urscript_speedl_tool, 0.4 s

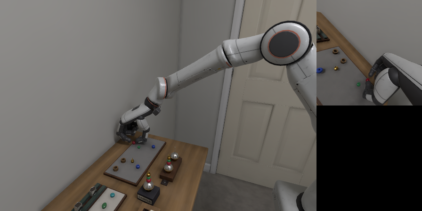R -108 478 699, 0 100 0, -99 0 14, 6, tips 24 46 154, 25 87 156, 9 61 105, -14 57 94, -30 56 85. Camera 497, 0 39 92, 100 -1 0

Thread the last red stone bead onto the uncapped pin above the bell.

speedl(in_tool([0.001, 0.001, 0.008, 0.00, 0.00, 0.00]), a=5)
rq_move(247)
set_thumb([0.000, 0.004, 0.000])
set_index([0.000, -0.005, 0.000])
set_middle([0.000, 0.000, 0.000])
set_ring([0.000, 0.000, 0.000])
set_little([0.000, 0.000, 0.000])
